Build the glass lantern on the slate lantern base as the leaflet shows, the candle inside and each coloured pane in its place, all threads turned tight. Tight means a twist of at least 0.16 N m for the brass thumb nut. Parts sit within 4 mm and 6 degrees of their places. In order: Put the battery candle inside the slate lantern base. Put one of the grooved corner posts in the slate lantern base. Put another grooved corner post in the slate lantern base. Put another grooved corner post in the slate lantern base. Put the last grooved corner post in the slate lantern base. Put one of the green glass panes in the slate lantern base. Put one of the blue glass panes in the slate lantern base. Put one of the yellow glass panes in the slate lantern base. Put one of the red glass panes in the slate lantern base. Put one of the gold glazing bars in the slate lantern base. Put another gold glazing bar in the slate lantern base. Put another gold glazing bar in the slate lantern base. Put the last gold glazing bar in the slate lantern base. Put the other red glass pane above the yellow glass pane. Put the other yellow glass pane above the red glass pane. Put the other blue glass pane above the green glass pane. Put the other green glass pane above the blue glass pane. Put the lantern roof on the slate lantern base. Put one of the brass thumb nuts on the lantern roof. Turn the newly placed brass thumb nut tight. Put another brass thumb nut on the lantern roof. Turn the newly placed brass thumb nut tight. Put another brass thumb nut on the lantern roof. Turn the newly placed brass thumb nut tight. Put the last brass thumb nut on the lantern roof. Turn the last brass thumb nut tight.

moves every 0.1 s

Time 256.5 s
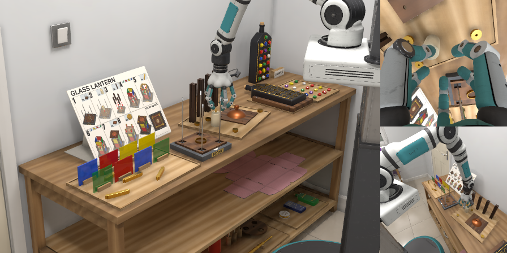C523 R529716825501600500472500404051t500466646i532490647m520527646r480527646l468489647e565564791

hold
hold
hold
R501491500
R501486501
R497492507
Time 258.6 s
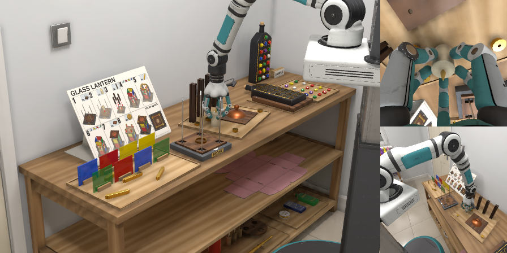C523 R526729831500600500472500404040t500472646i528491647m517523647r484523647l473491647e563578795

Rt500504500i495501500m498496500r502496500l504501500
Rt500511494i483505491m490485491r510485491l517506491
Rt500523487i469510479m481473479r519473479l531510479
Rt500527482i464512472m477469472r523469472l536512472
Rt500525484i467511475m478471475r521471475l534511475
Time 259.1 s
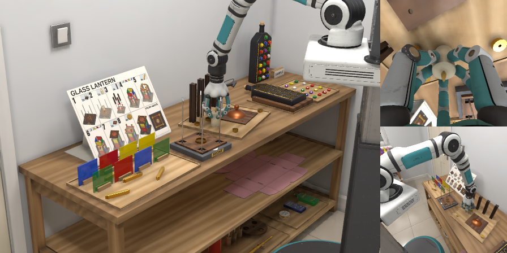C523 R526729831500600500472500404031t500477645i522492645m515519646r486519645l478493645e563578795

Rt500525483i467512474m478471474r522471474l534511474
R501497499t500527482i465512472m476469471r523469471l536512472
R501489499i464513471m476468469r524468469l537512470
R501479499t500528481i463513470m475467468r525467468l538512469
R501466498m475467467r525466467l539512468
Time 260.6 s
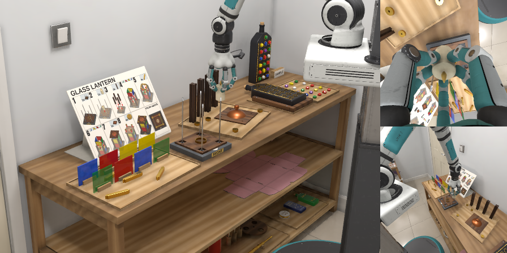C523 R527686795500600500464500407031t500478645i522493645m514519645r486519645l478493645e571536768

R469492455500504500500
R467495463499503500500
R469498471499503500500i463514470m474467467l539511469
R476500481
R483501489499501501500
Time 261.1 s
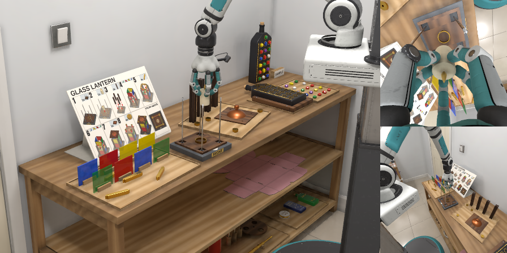C523 R511684776500600501458501409031t500478645i522493645m514519645r485519645l478492645e565537757

R493501495
hold
hold
R501498501
R501500501
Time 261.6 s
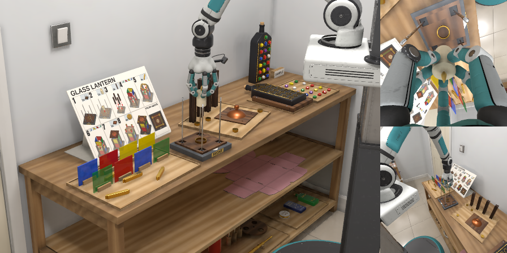C523 R509685775500600500458500409031t500478645i522493645m514520645r485519645l478492645e564538757

R501506501r526467467
R502514502
R502522502
R502529501
R501534500
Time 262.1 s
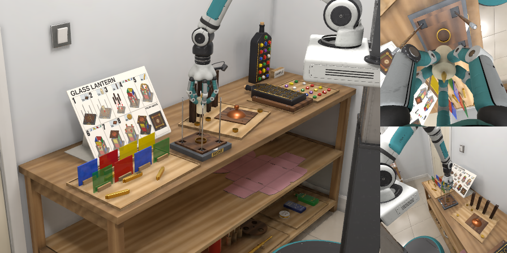C523 R509694776500600500458500409031t500478645i522493645m514520645r485519645l478492645e559544759

R501537500
R501538500i463513471r527467466l538512469
R502536500
R501529500
R501522501
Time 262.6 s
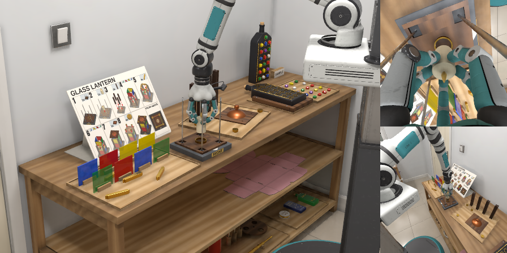C523 R509714775500600500458500409031t500478645i522493645m514520645r486519645l478493645e550559762

R501516501
R501512500500500500500
R501505500
hold
hold
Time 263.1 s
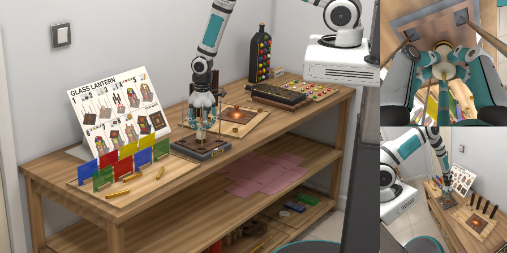C523 R509719776500600500458500409031t500478645i522493645m514520645r486519645l478493645e548563762

R501499500
hold
R501500500
R501501500
R501503500
R501505500
R501505501i464513471m474467466r527467465
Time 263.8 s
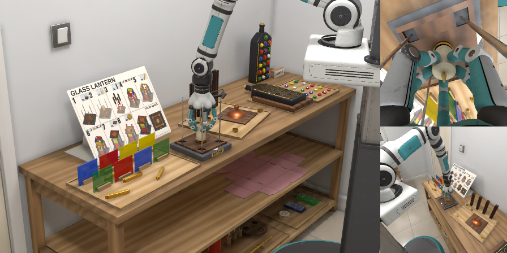C523 R509721775500600500458500409031t500478645i522493645m514520645r486519645l478493645e548565762

R501505501
R501505500
R501503500
R501500500501500500500
hold
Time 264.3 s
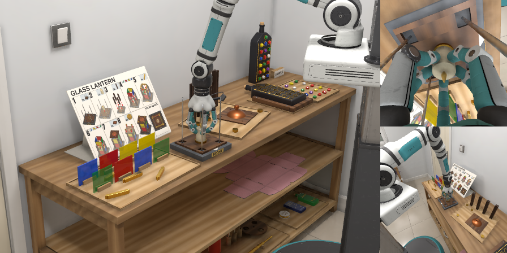C523 R509723776500600500458500409031t500478645i522493645m514520645r486519645l478493645e547567763

R501499500
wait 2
Rt500522486i471511480m478473476r522473476l531509479
Rt500508496i489504495m492490494r509490494l512504495
Rt500499500i500500501m500500501r500500501l500500501
Ri501500500m500501500r500501500l499500500
hold
Rt500500499i500500499m500500499r500500499l500500499
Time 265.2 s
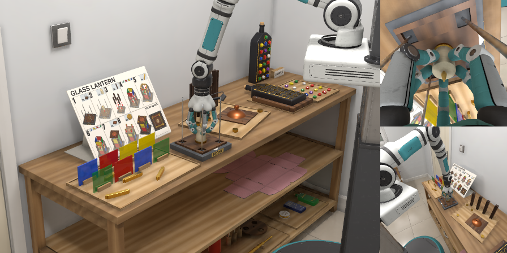C523 R509723775500600501458501409036t500475645i524492646m516522646r484521646l476492646e547567762

Rt500498499i502499499m501501499r499502499l498499499
Rt500497499i503499499m502502499r498502499l497499499
Rt500497500m502503500r498503500
Rm501502500r499502500
R501498500t500498501i502499501m501502501r499501501l498499501
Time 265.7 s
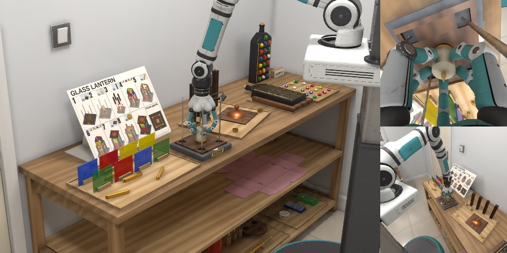C523 R509723775500600501458501409042t500472645i527491645m517524645r482524646l473491645e547567762

R501490500t500498501i502499501r499501501l498499501
R501481501t500498501i502499501m501501501l498500501
R500468501t500498501i502500501l498500501
R501459500r500501500
R501451500
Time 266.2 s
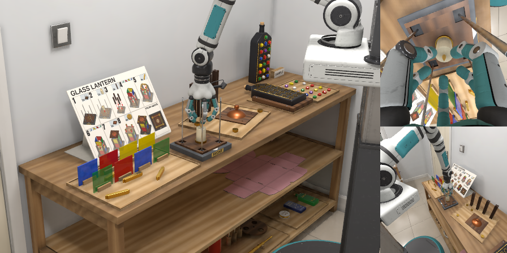C523 R509711776500600501458501409046t500469646i529491646m518525646r482525646l471491646e551556761

R501447500
R501450502
R501456504
R499465514r500499500
R497473526501501499500
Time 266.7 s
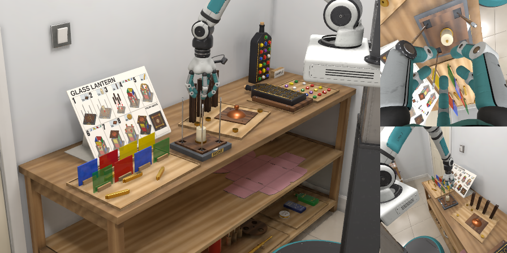C523 R508685779500600501458501409046t500469646i530491646m518525646r482525646l471491646e563539758

R496482540502501499500
R495488549503501500500
R495495554504501500500
R495500555504501500500
R495504554504501500500
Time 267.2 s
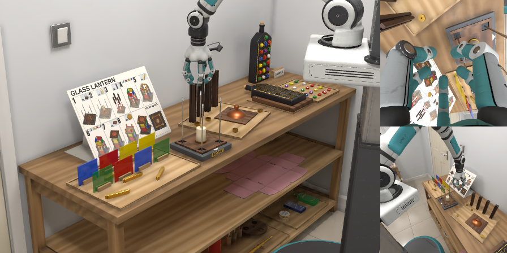C523 R505681807501600507456506410046t500469646i530491646m518525646r482525646l471491646e565542768

R495506554504502500500
R495508553504502500500
R495510551503501500500
R496511546503501500500
R497511538503501500500
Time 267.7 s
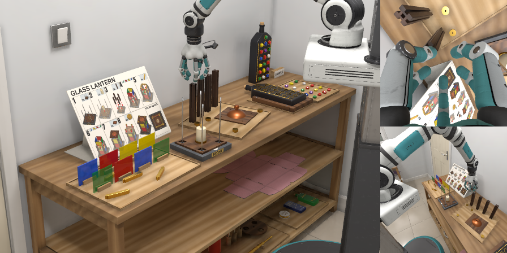C523 R501687834502599512454511412046t500469646i530491646m518525646r482525646l471491646e562555781

R498511526
R499511515502500501500
R499511506
R500511501
R501507499
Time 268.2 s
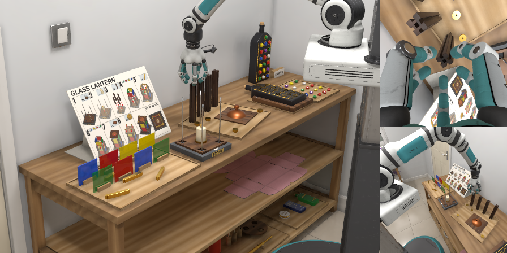C523 R500693840501599513454512412046t500469646i530491646m518525646r482525646l470491646e561563785

hold
hold
hold
hold
R500504499
R500509499
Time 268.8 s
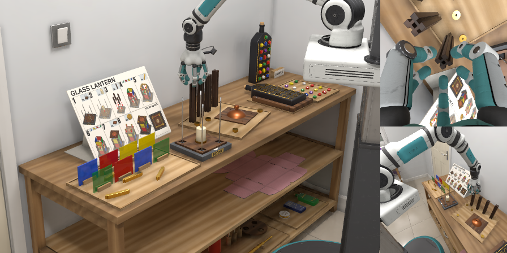C523 R500695840501599514453512412046t500469646i530491646m518525646r482525646l471491646e560564785

R500513499
R501514499t500501500i499500500m499499500r501499500l501500500
R501512499t500505500i495501500m497496500r503496500l505501500
R501508500t500508500i492502500m495493500r505494500l508503500
Rt500510500i490503500m494491500r506492500l510503500
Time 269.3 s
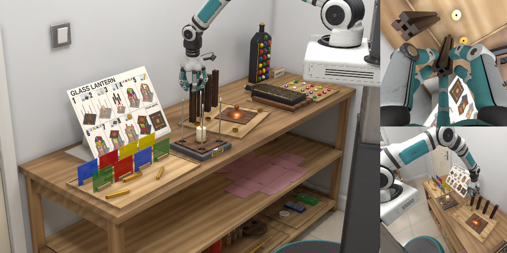C523 R500701840501599514454512412038t500473646i526491647m516522647r484522647l474491647e559569786

Rt500508500i492503500m495493500r505493500l508503500
Rt500508496i488504494m492490494r507490494l512504494
Rt500519488i474509482m483477482r516477482l527509482
Rt500529479i463512468m477468468r523468467l537512468
Rt500530478i462512467m480468469r521468469l538512467
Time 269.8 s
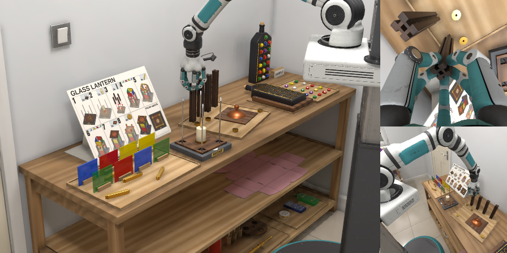C523 R500701840501599513454512412018t500481645i517496644m505514643r492514644l485497644e559569786

Ri464509469m485469471r520469469l536507469
R501499500501500499500t500531478i463509469m486469472
Rt500530478m487469472r519468469
Rm487468472
R501497500
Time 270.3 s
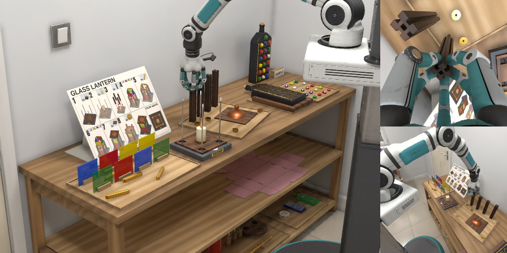C523 R500701840501599514454513412018t500481645i517496644m505514643r492514644l485497644e559569786

R501489500i463509468m488468473r518468470
R501479500
R501470500
R502466499m489468473l536507469
R503472497
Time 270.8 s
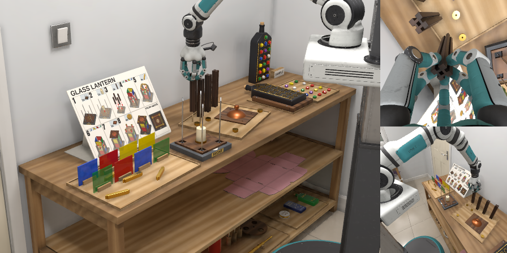C523 R501688840501599514453513412017t500481645i517496644m505514643r492514644l485497644e561561784

R505480493500501500500i462508467m490468473r517468470l536506469
R510484485
R516482476499502500500t500531477m491467474r516468471
R521478465499503500500
R523474458499504501500i462508468m492467475
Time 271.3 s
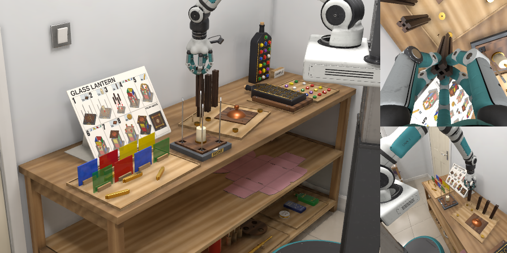C523 R508679827501599513450512414017t500481645i517496644m505513643r492514644l485497644e566547778

R522473453498505501500
R519472451498505500500m493467474r515469472
R515472451498504500500
R512472450498504500500m494467475
R508472449498505500500
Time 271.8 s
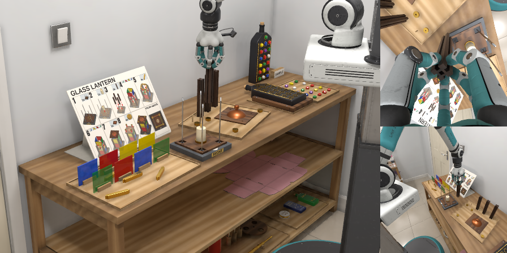C523 R516665803501599511444509418017t500481645i517496644m505513643r492514644l485497644e577529763

R503471449498505500500t499531476m495467475r514469473l536505469
R499472448497504500500
R496472448497504501500
R492473449498505501500t499532476m496467476r513469474
R488474451498505500500
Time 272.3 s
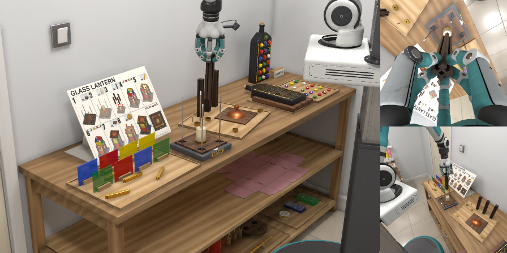C523 R515649773500600508436506424017t500480645i517496644m505513643r492514644l485497644e587519748

R486477455497504500500
R485480461498503500500t499532476m497467477r512469475
R489487472498502500500
R493494482t499532476m498466477r511469475
R497503492499501500500
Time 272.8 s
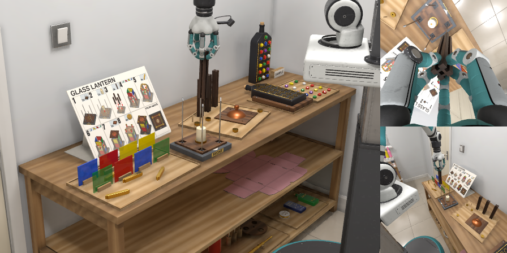C523 R509643756500600506433505426017t500480645i517495644m506513644r492514644l485497644e589517741

R500509498
R501507501t499532475m499466477l536504469
hold
Rt499532475r510469476l537504469
hold
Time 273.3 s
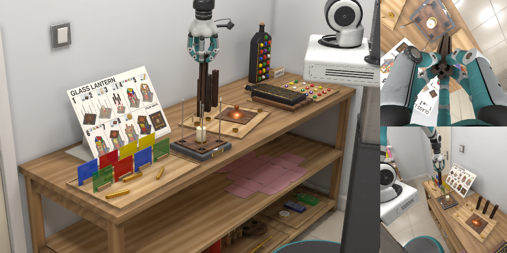C523 R509645756501600505432504427017t500480645i517495644m506513644r492513644l485497644e587518741

Rt499532475m499467478r509469476
hold
R501499501
R501499502t499533475l537503469
hold
Rt499533475m500468479r508469477
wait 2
R501499501500501500500i462508467l537502468
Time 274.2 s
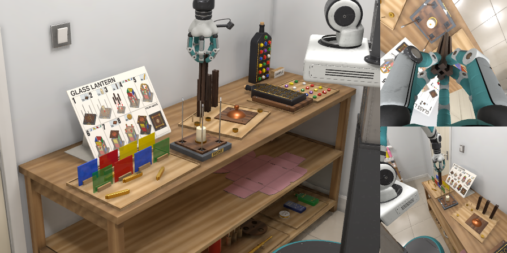C523 R509645756501600505432504427017t500480645i517495644m506513644r492513644l485497644e587518741

R501500501501502500500
R500501501501503499500
R500501500501504499500t499533474m500469480r507469477l537501469
R500501500501503499500
R502503501
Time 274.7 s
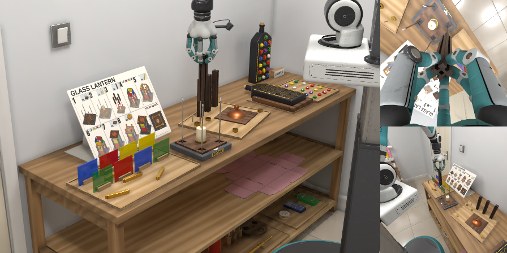C523 R508646756502600507429507430017t500480645i517495644m506512644r492513644l485496644e585519741

R502504501
R502505501t499533474m501469481r506469478l537501470
R501505501
R501505501
R502504501
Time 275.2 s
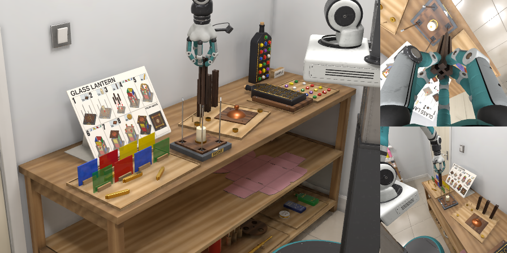C523 R509649757503600507429507430017t500480645i517495644m506512644r492513644l485496644e583520741

R502505501
R502504501t499534474m501470482r505470479l537500470
R501502501
hold
hold
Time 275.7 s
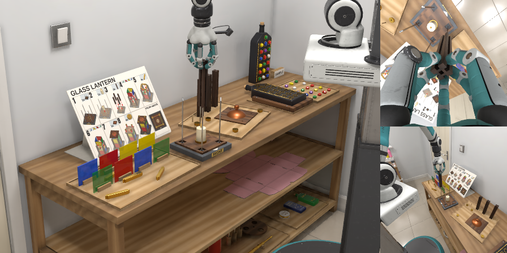C523 R509651757503600507429507430017t500480645i517495644m506512644r491513644l485496644e582521742

hold
R501509500t499534473i461507467m502471482l537499470
R501520500
R501531501
R501538501
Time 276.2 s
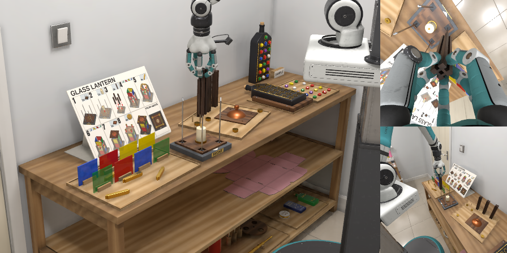C523 R508662757503600507429507430017t500480645i517495644m506512644r491513644l485496644e577524742

R502542501t499534473m502472483r504470479l537498470
R502542501
R502543501
R502543500
R501540500
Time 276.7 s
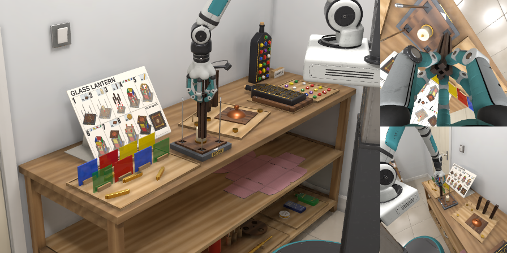C523 R509683757503600507429507430017t500480645i517495644m506512643r491512644l485496644e563536744

R501535501t499534472i461506467m503472484r504471480
R501526501
R501517501t499528481i469507477m500479488r506477485l530503478
R501511501t500510495i488502494m499494497r502492496l511500494
R501508501t500499500i499500500m500501500r499500500l500500501
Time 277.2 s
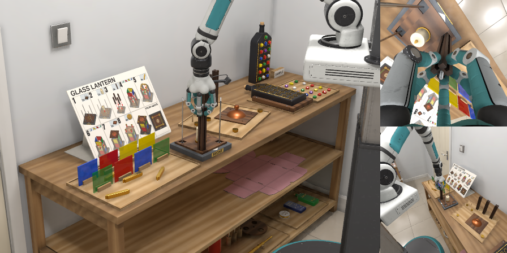C523 R509697756503600507429507430017t500479645i517495645m506513644r492513644l485496644e555545745

R501504501i500499500r499500500l500499500
Ri500500499m501500500r499500500l500499500
Rt500500499i500500499m501500499l500499499
Rt500498499i501499499m502502499r497502499l498499499
Rt500493500i507497500m508508501r493508500l491496500
Rt500492501i509496501m510510502r491510501l488495501
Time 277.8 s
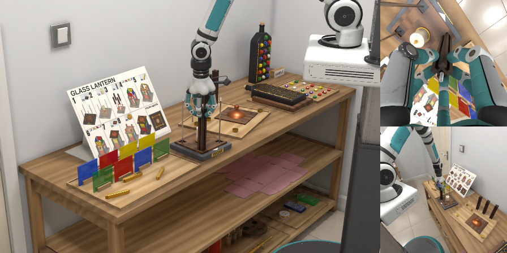C523 R509698757503600507429507430031t500472645i523493645m511518644r487518644l478493644e554546746

Rt500494501m508508503r494508502l491497502
Rt500499501r497504502
Ri501500501m502502501
hold
R501498500
R501490500
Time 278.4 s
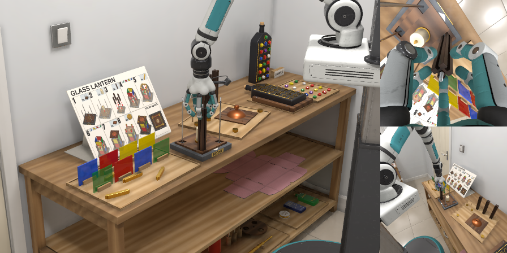C523 R509698756503600507429507430044t500470646i529491646m517524646r482524646l472491646e555545745

R501479501
R501470501
R502466502500501500500t500499500i501500500m501501500r499501500l499499500
R502471507500505501500
R501479514500511501500
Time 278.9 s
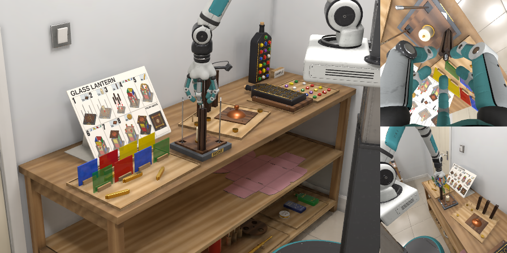C523 R509683758502600507425506434046t500469646i529491647m518525646r482525646l471491646e563536745

R501487526499520501500
R502491536499529502500
R502495545500535503500
R503498550500539503500
R503500552500541502500
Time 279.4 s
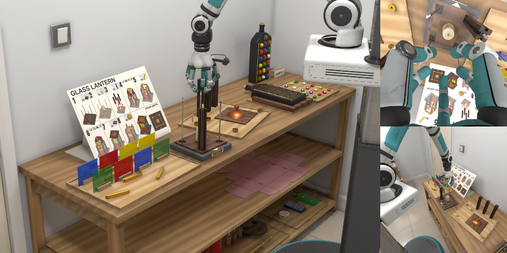C523 R509680780501600505401502489046t500469646i529491647m518525646r482525646l471490646e566535755

R503501552500541502500
R502502551500541502500
R503504551500541502500
R502504551500541502500
R503505551500541502500
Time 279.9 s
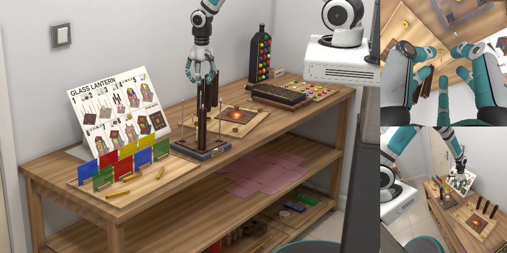C523 R509682808501600503422499562046t500469646i529491647m518525646r482525646l471490646e566542770

R502505551500541502500
R502505551500541502500
R502506551500541501500
R503506551500541501500
R503507550500541501500
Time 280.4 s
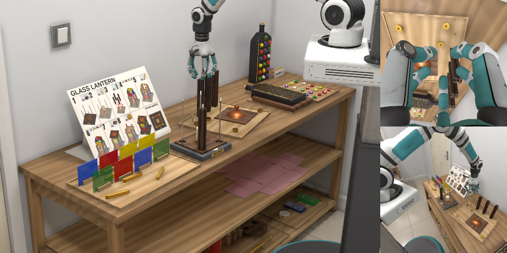C523 R509685836501600501488499599046t500469646i529491647m518525646r482525646l471490646e567553785

R502507549500540501500
R502507544500536501500
R502506537500530501500
R502505526500522501500
R501505517501515500500
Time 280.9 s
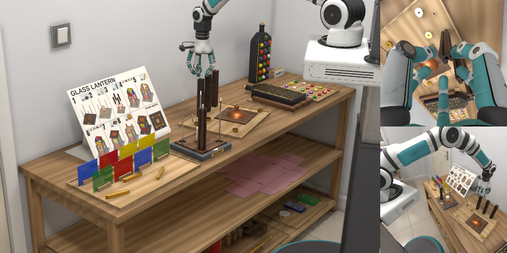C523 R510689856500600499543501590046t500469646i529491647m518525646r482525646l471490646e568567796

R501508508501507500500
R501511501
R501508499
hold
hold
hold
